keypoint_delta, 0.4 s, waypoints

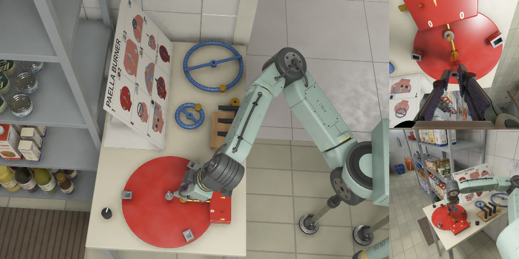R 2 1214 406, -39 91 11, -27 0 -96, 19. Camera 1323, 2 90 44, 100 -3 0

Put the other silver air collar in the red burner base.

R503523498495501481505501518
